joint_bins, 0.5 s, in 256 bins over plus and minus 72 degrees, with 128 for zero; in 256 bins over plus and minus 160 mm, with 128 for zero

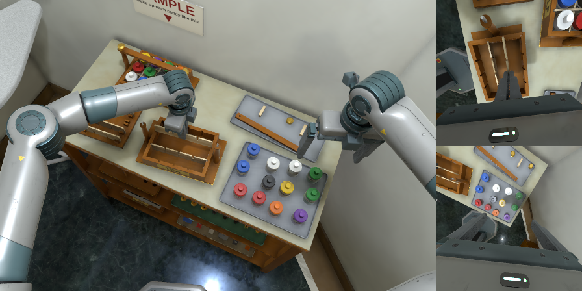R joints 132 60 -114 103 -68 98 -140, 537 -409 321, 0 0 -100, 0 -100 0, 128. L joints 94 8 -99 72 -84 82 -39, 680 -23 93, 0 0 -100, 97 -23 0, 3. Torso joints 659. Base. Camera 175 -137 1087, 43 0 -90, 7 -100 3

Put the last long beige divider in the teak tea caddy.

128 128 128 128 128 128 128 255 127 128 127 128 127 126 129 1 128 128 128 128
